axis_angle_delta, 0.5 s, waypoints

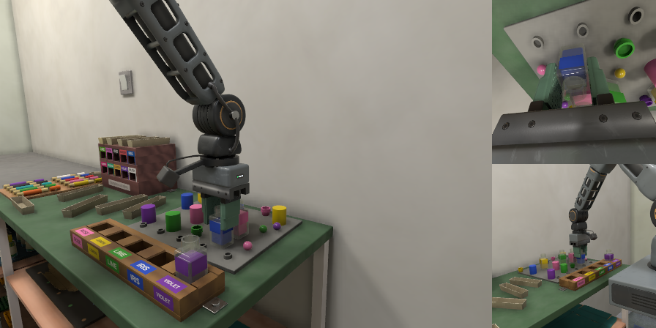R 499 -74 60, 0 1 -100, 3 100 0, 34. Base. Camera 143 -418 250, 77 61 -18, 62 -78 -1

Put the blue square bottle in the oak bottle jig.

position: -0.3 0.0 1.7; rotation: -0.47 -0.52 0.71 0.6; gripper: 0.0
base: 0.0 0.0 0.0
